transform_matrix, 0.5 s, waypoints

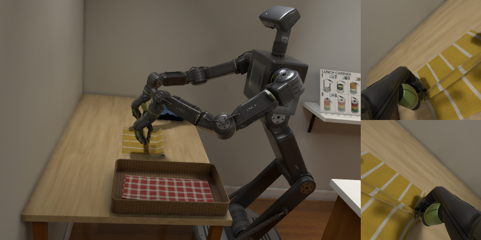R 613 -145 68, -24 -1 -97, 97 1 -24, 0, tips 13 39 124, 22 49 125, 3 50 125, -13 47 122, -27 49 109. L 599 97 68, -23 0 -97, -97 -2 23, 0, tips 16 -33 123, 21 -46 124, 3 -45 125, -13 -47 122, -28 -49 109. Base. Camera 668 1410 722, -15 -91 -38, -98 11 13
right matrix: -0.014 0.970 -0.244 0.613 1.000 0.011 -0.012 -0.145 -0.009 -0.244 -0.970 0.068; gripper: 0.000; thumb: 0.013 0.039 0.124; index: 0.022 0.049 0.125; middle: 0.003 0.050 0.125; ring: -0.013 0.047 0.122; little: -0.027 0.049 0.109
left matrix: 0.021 -0.972 -0.234 0.599 -1.000 -0.021 0.000 0.097 -0.005 0.234 -0.972 0.068; gripper: 0.000; thumb: 0.016 -0.033 0.123; index: 0.021 -0.046 0.124; middle: 0.003 -0.045 0.125; ring: -0.013 -0.047 0.122; little: -0.028 -0.049 0.109
base: 0.000 0.000 0.000

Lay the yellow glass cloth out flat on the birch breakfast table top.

right matrix: -0.014 0.964 -0.264 0.636 1.000 0.012 -0.009 -0.143 -0.005 -0.264 -0.965 0.051; thumb: 0.019 0.069 0.109; index: 0.019 0.031 0.116; middle: 0.005 0.042 0.121
left matrix: 0.021 -0.966 -0.257 0.614 -1.000 -0.021 -0.004 0.097 -0.002 0.257 -0.966 0.052; thumb: 0.019 -0.061 0.111; index: 0.019 -0.030 0.117; middle: 0.005 -0.038 0.121; ring: -0.013 -0.048 0.122
